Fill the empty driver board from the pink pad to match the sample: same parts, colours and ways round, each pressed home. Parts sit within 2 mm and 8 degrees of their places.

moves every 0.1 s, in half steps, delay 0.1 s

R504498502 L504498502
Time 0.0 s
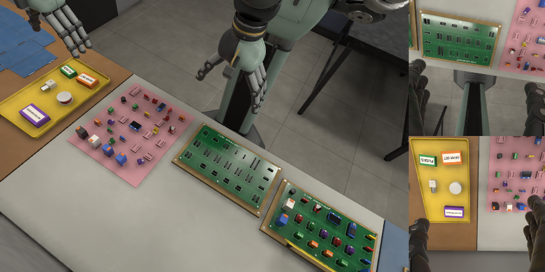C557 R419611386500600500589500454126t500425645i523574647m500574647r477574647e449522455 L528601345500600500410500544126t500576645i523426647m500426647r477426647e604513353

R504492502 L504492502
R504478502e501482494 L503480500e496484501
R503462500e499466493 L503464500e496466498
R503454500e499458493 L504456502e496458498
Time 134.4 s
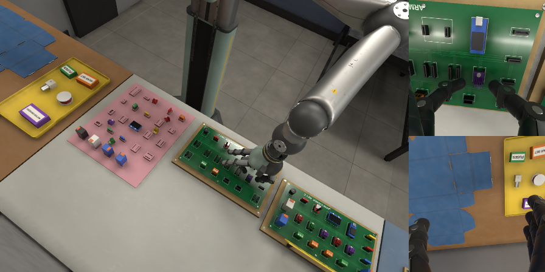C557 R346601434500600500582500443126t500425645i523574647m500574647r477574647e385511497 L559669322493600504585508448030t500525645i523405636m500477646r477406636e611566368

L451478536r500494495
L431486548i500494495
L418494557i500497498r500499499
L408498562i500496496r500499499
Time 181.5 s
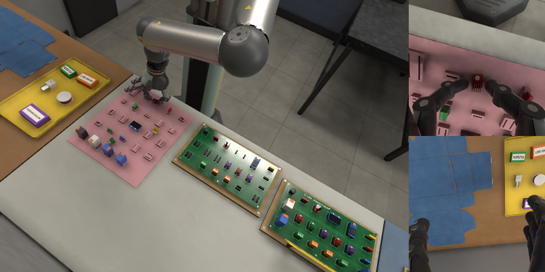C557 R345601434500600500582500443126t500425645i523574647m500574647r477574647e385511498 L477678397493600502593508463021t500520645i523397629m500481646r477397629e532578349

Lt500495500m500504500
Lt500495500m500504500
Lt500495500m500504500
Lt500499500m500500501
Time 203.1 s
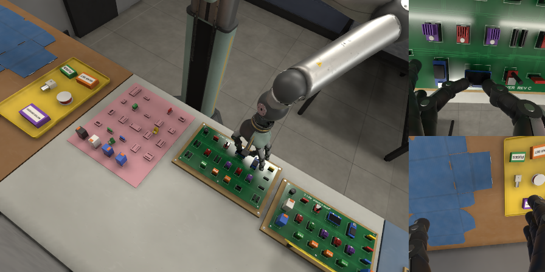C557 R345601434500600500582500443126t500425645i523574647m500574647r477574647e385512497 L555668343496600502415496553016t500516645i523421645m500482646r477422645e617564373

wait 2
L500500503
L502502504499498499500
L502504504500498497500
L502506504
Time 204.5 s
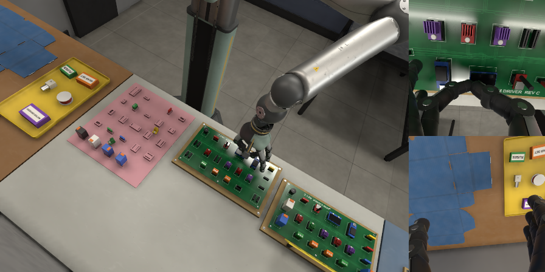C557 R346601434500600500582500443126t500425645i523574647m500574647r477574647e385512497 L557671343499600501414498552000t500501639i523423645m500488643r477423645e615564372

Lt500496497m500524488
hold
Lm500522488
Lt500496497
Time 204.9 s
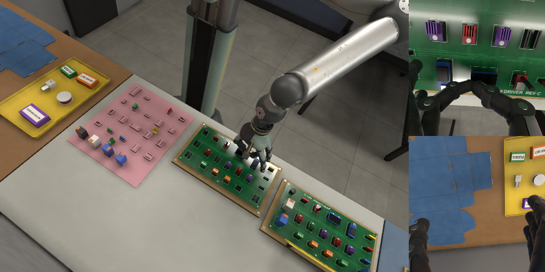C557 R345601434500600500582500443126t500425645i523574647m500574647r477574647e385512497 L557671342499600501414499552000t500502639i523423645m500490643r477423645e615564372

Lt500498498i500502501m500519490r500502501
Lt500504501i500507503m500510496r500507503
Lt500513506i500475484m500491504r500475484
Lt500510506i500473483r500473483
hold
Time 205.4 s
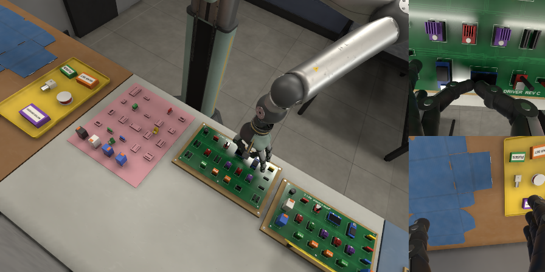C557 R346601434500600500582500443126t500425645i523574647m500574647r477574647e385512497 L557671343499600501414499552001t500507641i523414641m500488644r477415641e615564372

L500500503t500517504m500492502
L500496503t500523504m500493501
L500492503t500526503m500494500
L500486503t500521502
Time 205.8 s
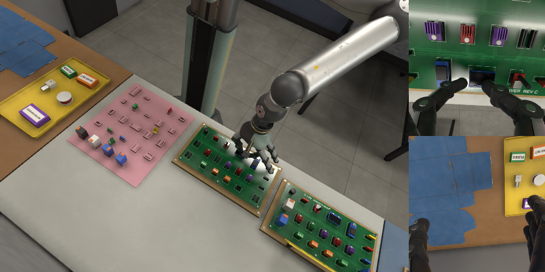C557 R345601434500600500582500443126t500425645i523574647m500574647r477574647e385512497 L557670343499600501415498552024t500520644i523398629m500479647r477398629e616564372

L500482503t500507500m500499499
L496480504500502503500t500497500
L495484506t500493500
L495486506500502503500t500493500m500501500
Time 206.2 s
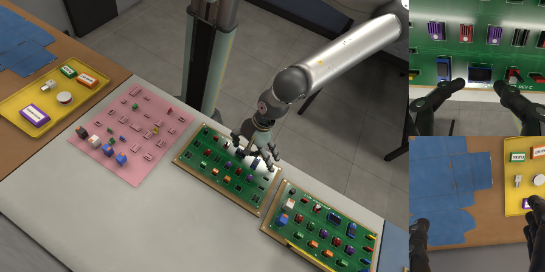C557 R345601434500600500582500443126t500425645i523574647m500574647r477574647e385512497 L556667343498600501415497552038t500532645i523398629m500477647r477398629e617564373

L497490503500500503500
L499494501500500503500
L499496501t500498500
hold
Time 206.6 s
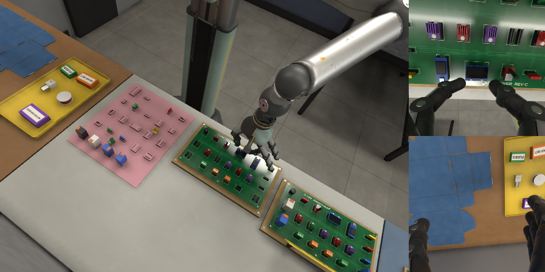C557 R345601434500600500582500443126t500425645i523574647m500574647r477574647e385512497 L555665343496600502415496553031t500526645i523398629m500477647r477398629e618564375

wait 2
Lt500496500m500504500
L499502501t500494500m500505500
L499504501m500505500
L500506503t500494500m500505500
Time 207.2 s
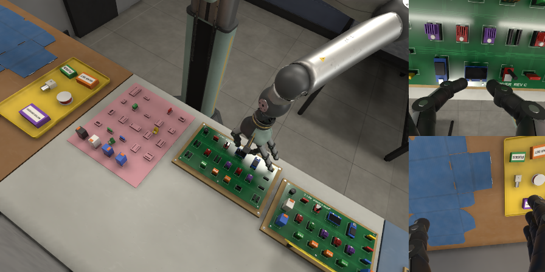C557 R345601434500600500582500443126t500425645i523574647m500574647r477574647e385512497 L555665343496600502415495553023t500521645i523398629m500481647r477398629e618564374

L501508501t500494500m500505500
L501508501t500494500m500505500
L500508503t500494500m500505500
L500508503t500494500m500505500
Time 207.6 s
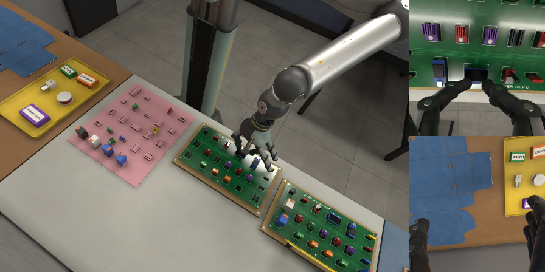C557 R345601434500600500582500443126t500425645i523574647m500574647r477574647e385512497 L555667343496600502415495553011t500515645i523398629m500486647r477398629e617564374

L501508501t500494500m500505500
L501508501t500494500m500505500
L500508503t500495500m500505500
L500508503t500498499m500502499
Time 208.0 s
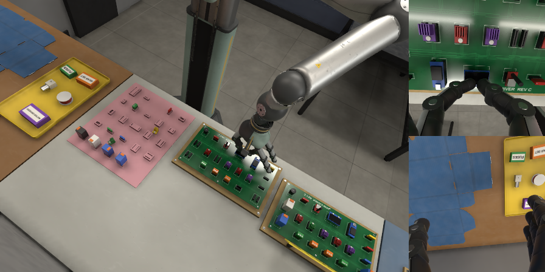C557 R345601434500600500582500443126t500425645i523574647m500574647r477574647e385512497 L555669343496600502415495553001t500509645i523398629m500491647r477398629e617564373

L502508504t500493497i500502502m500510496r500502502
L502512504t500486493i500506505m500521489r500505504
L503514503501500499500t500479488m500531481r500506505
L503516503t500479488i500506505m500530481r500506505
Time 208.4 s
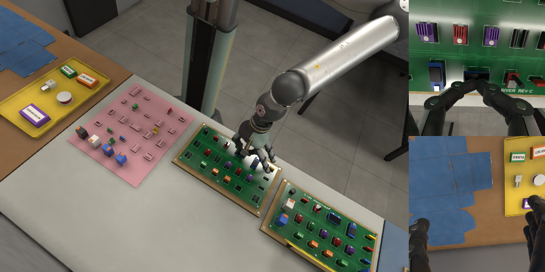C557 R345601434500600500582500443126t500425645i523574647m500574647r477574647e385512497 L555670343496600501415496553000t500507645i523401632m500495645r477401632e616564373

L504516504i500506505r500506505
L507518504i500507505m500530482r500507505
R503498500 L507522504i500507505r500507505
L503500500500500500500i500506504r500507504
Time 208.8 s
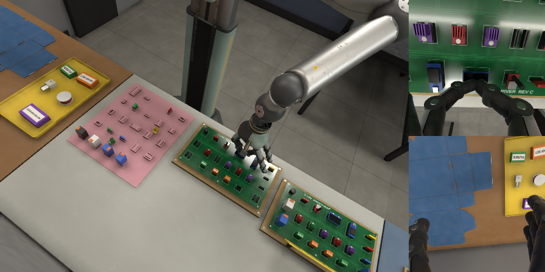C557 R345601434500600500582500443126t500425645i523574647m500574647r477574647e385512497 L555671344496600502415496553000t500505643i523406637m500494645r477407637e616564372

Li500506504r500507504
Li500505503r500507504
Lr500507504
Lr500506503
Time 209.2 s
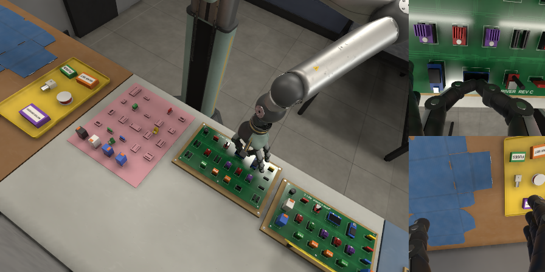C557 R345601434500600500582500443126t500425645i523574647m500574647r477574647e385512497 L555671343496600502415495553000t500506644i523414642m500495645r477416642e616565372

Li500502501
L504500504i500502501r500503501
L504496504r500502501
L503490503i500502501
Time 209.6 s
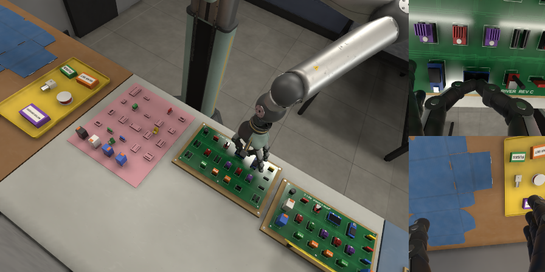C557 R345601434500600500582500443126t500425645i523574647m500574647r477574647e385512497 L555671344496600502415496553000t500506644i523417643m500495645r477421645e616565373

L501480501500498500500
L501476501m500530481r500501500
L499476501500500500500i500502500
L500480503
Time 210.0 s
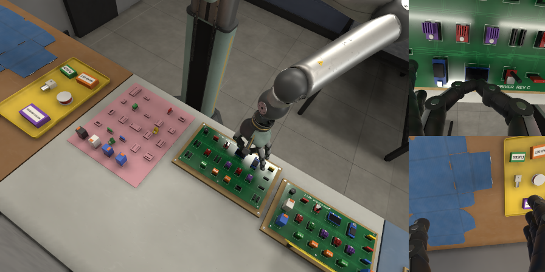C557 R345601434500600500582500443126t500425645i523574647m500574647r477574647e385512497 L555668343496600502415495552000t500506644i523418644m500495645r477422645e617564374

L501488501i500502501
Li500503501
Lt500484491i500506503m500525485r500503502
Lt500490495i500507503m500516492r500507503
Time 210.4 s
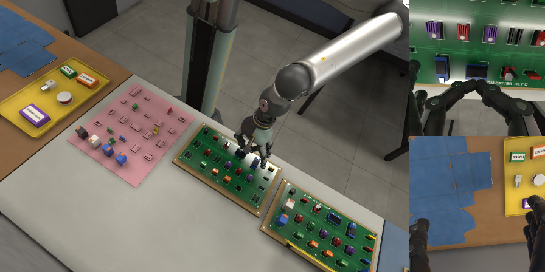C557 R345601434500600500582500443126t500425645i523574647m500574647r477574647e385512497 L555665344496600502415496553000t500506644i523420644m500495645r477423645e618564375

Lt500494496m500512494
L499492501t500500498i500494498m500504497r500495498
L496484504t500510500i500483491m500492500r500482492
L486484509t500515501i500475485m500485502r500478489
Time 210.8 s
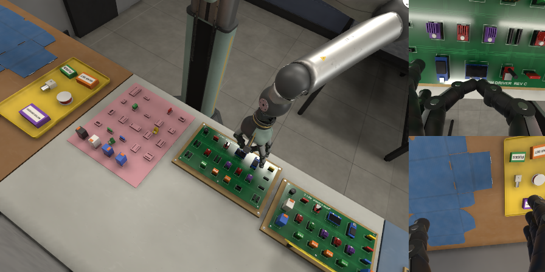C557 R345601434500600500582500443126t500425645i523574647m500574647r477574647e385512497 L555664344496600502415496553000t500508644i523423646m500494645r477425646e618564374

L471488517t500514501m500485502r500482489
L451490523i500487491r500489492
L436494531499500499500t500504500i500493494m500496500
L422496537
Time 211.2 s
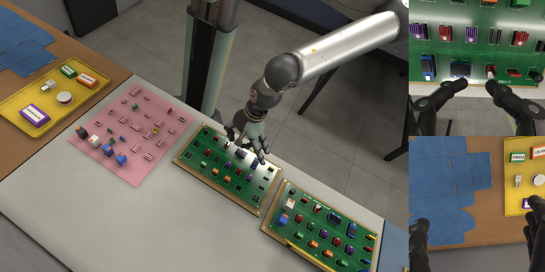C557 R346601434500600500582500443126t500425645i523574647m500574647r477574647e385512497 L547662347496600502415496553024t500521645i523400631m500480647r477404635e615563371

L407498545498500496500m500501500r500496496
L396498551t500499500i500497497r500496496
L386498556499500499500m500501500
L381498559499500499500m500501500r500493494
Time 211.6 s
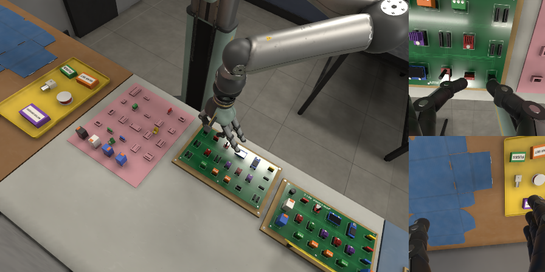C557 R345601434500600500582500443126t500425645i523574647m500574647r477574647e385512497 L526662357499600500415499553024t500522645i523400632m500480647r477403634e597561357

L380496561497500497500
L381496559t500499501m500501500r500496496e338496463
L379498558499500499500m500501500
L379498558500500497500t500499500r500500499e338494496
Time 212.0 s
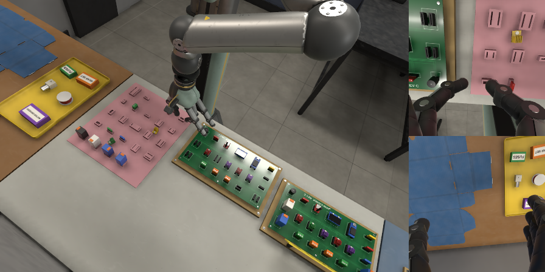C557 R345601434500600500582500443126t500425645i523574647m500574647r477574647e385511497 L500661369501600498415502552022t500521645i523400632m500481647r477398630e565560346

L385498557500500497500r500496497e342480513
L389498553497500497500r500496496e355488525
L395502550e370502535
L409510546499500499500r500499499
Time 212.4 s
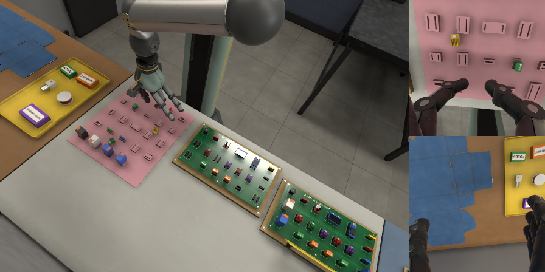C557 R345601434500600500582500443126t500425645i523574647m500574647r477574647e385512497 L477661380504600497415505552021t500520645i523400632m500481647r477399630e531558348

L427518536499500499500
L456532522499500499500
L478534512
L493528505
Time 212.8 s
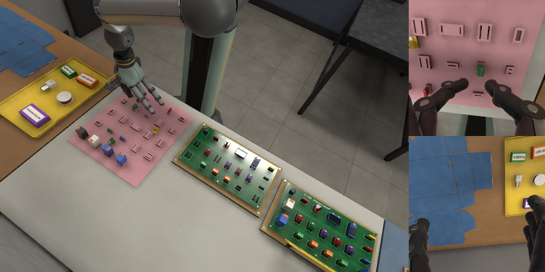C557 R345601434500600500582500443126t500425645i523574647m500574647r477574647e385512498 L460667388506600496415507552021t500520645i523400632m500481647r477397629e512562355

L501520501
hold
hold
hold
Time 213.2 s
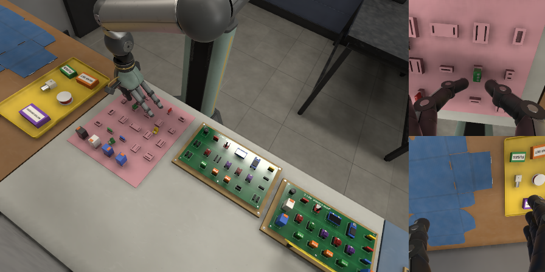C557 R345601434500600500582500443126t500425645i523574647m500574647r477574647e385512498 L459670388506600496415507552021t500520645i523400632m500481647r477397629e510565356

hold
hold
L506500500
hold
hold
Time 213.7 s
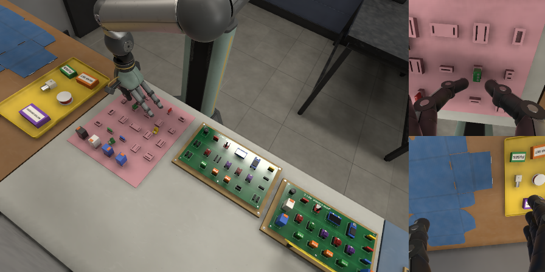C557 R345601434500600500582500443126t500425645i523574647m500574647r477574647e385512498 L459670388506600496415507552021t500520645i523400632m500481647r477397629e510565356

L503500500
L503510500499498499500
L504520501498498496500
L504524501
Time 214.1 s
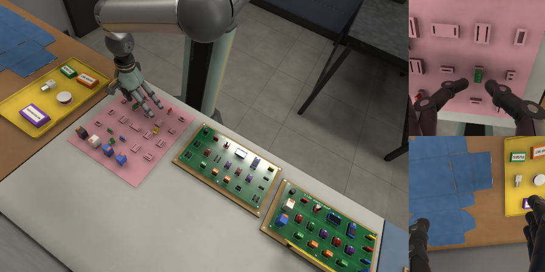C557 R345601434500600500582500443126t500425645i523574647m500574647r477574647e385512498 L460671388506600496415507552021t500520645i523400632m500481647r477397629e510565356

L504524501
L504520501
L503514500
hold
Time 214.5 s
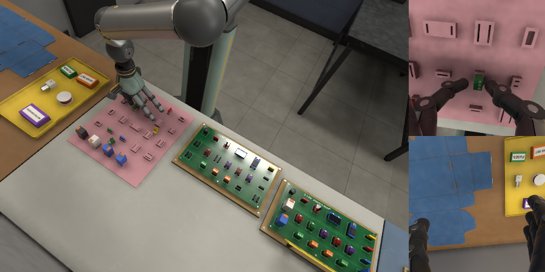C557 R345601434500600500582500443126t500425645i523574647m500574647r477574647e385512498 L460676388508600495415509551021t500520645i523400632m500481647r477398629e508569357

L503500500
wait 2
Lt500497500i500497497m500504500
Lt500496500m500505500
Lt500496500m500505500
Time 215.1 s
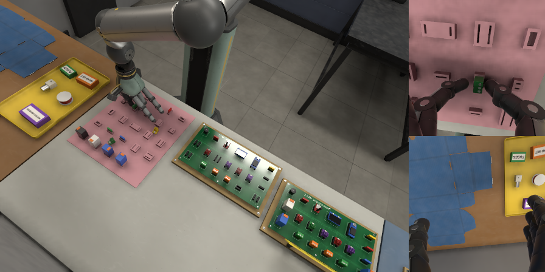C557 R345601434500600500582500443126t500425645i523574647m500574647r477574647e385512498 L460678388507600495415509551020t500520645i523400632m500482647r477398629e508569357

Lt500496500m500505500
Lt500496500i500497497m500505500
Lt500496500m500505500
Lt500501500m500503500
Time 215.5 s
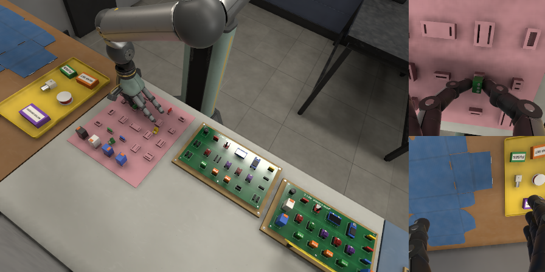C557 R345601434500600500582500443126t500425645i523574647m500574647r477574647e385512498 L460678388507600495415509551010t500516645i523400632m500488647r477398629e508569357

Lt500493497i500498498m500512494r500502502
Lt500485493i500501501m500524487r500506505
Lt500478489i500504503m500531481
L501496501i500506504r500506505
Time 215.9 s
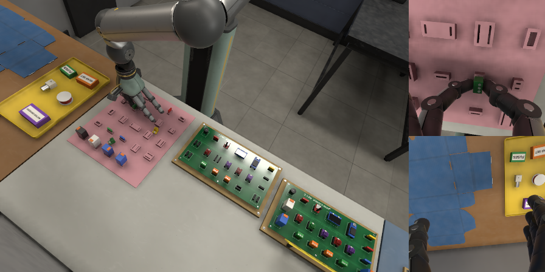C557 R345601434500600500582500443126t500425645i523574647m500574647r477574647e385512498 L460678388508600495415509551007t500515645i523402633m500490646r477399631e508569357

L501490501i500506505r500506505
L503480500i500507505r500506505
L504470498i500507504r500507505
L512462492500494500500
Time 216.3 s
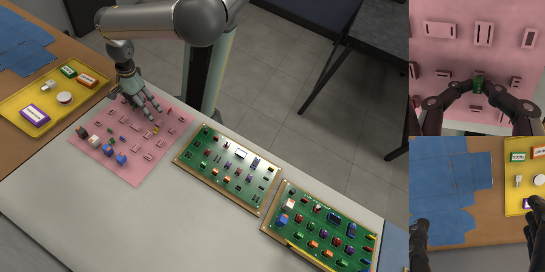C557 R345601434500600500582500443126t500425645i523574647m500574647r477574647e385512498 L460676388507600495415509551006t500514644i523408638m500491646r477406637e509568357

L525456485500484500500i500504503
L541456470500476500500i500506503r500502501e543458477
L559462454500466500500r500503502e561452472
L574472440500460500500i500501500r500503502e581464468
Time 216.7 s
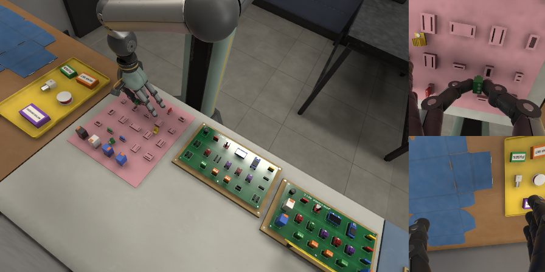C557 R345601434500600500582500443126t500425645i523574647m500574647r477574647e385512498 L465667384508600496410509542006t500514644i523414642m500491646r477412640e515562354

L588486431500460500500i500502501r500503502e602480466
L594494424500460500500i500503501r500501500
L594498424500460500500
L594498424500460500500
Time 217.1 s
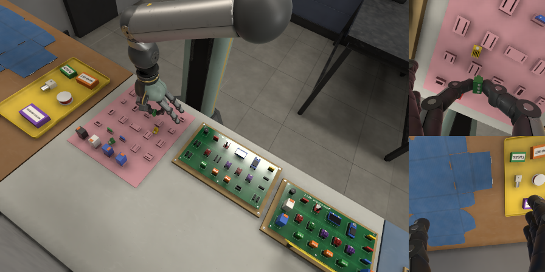C557 R345601434500600500582500443126t500425645i523574647m500574647r477574647e385512498 L480663372508600498402508517006t500514644i523418643m500491646r477414642e536556347

L596500425500460500500i500501501r500503502
L597500424500460500500r500505502
L594500424499460499500
L596500422499460499500
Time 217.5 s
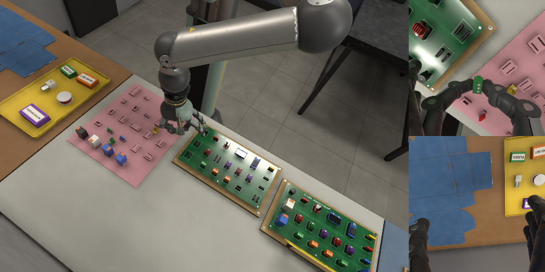C557 R345601434500600500582500443126t500425645i523574647m500574647r477574647e385512498 L503663353508600501402508483006t500514644i523421645m500491646r477417643e562557346

L596500422500458500500r500503501
L594500424500460500500
L594500424500460500500
L593500425499460499500
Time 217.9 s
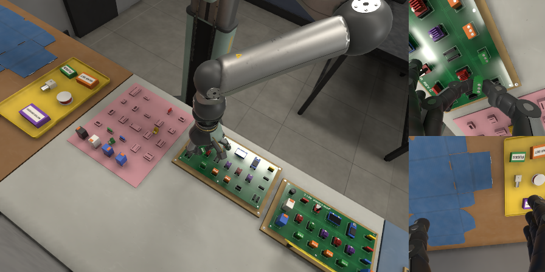C557 R345601434500600500582500443126t500425645i523574647m500574647r477574647e385512498 L523664336507600504412508454006t500514644i523422646m500491646r477421644e582558350

L586500432497460500500
L579502437497460500500
L568506446500460500500e517502508
L553512457500464500500e507504501
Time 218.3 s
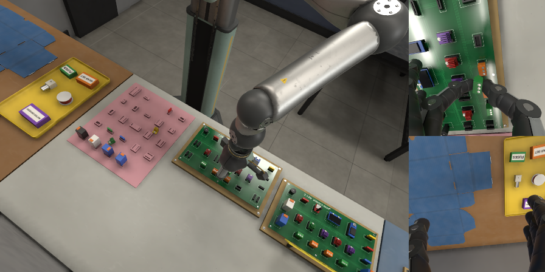C557 R345601434500600500582500443126t500425645i523574647m500574647r477574647e385512497 L542664320505600505430507429006t500514644i523422646m500491646r477422645e593560355

L538520470500470500500e500508497
L522522485499482499500
L508518497499492499500
L501512501
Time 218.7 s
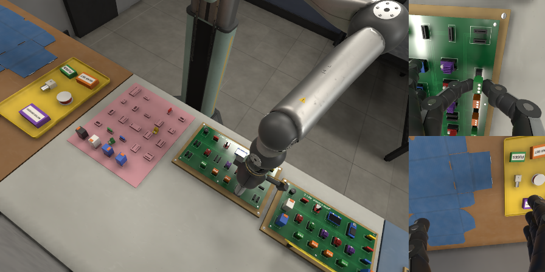C557 R345601434500600500582500443126t500425645i523574647m500574647r477574647e385512497 L551668313503600507447507416006t500514644i523422646m500491646r477422645e594561355

hold
hold
hold
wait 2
L499498504
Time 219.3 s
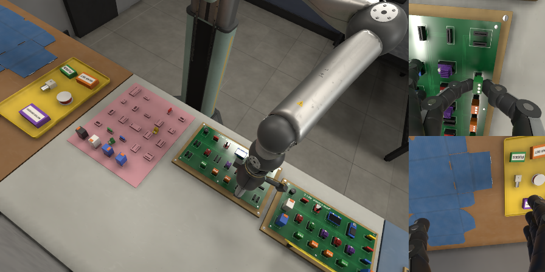C557 R345601434500600500582500443126t500425645i523574647m500574647r477574647e385512497 L551670313503600506448507415006t500514644i523422646m500491646r477422645e594562355

hold
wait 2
L500496503
L497494506501500501500
L497498506
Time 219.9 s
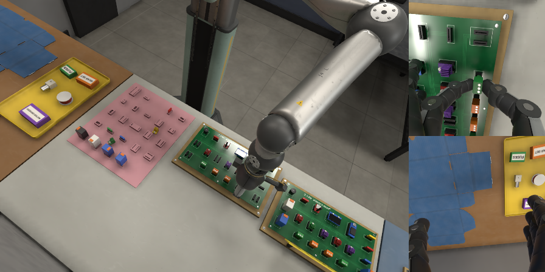C557 R345601434500600500582500443126t500425645i523574647m500574647r477574647e385512497 L551670313504600506448507415006t500514644i523422646m500491646r477422645e594562355

L499504504
L499508501
L500510503
L500510503
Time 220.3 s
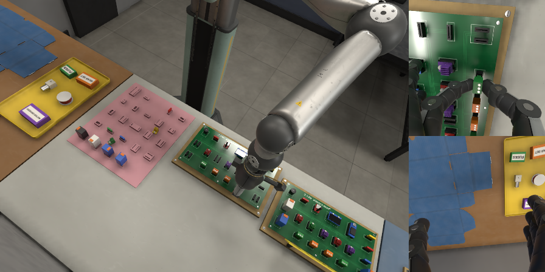C557 R345601434500600500582500443126t500425645i523574647m500574647r477574647e385512497 L550671313503600507448507415006t500514644i523422646m500491646r477422645e593562355

L503512503
L503514503
L504516504
L504520504
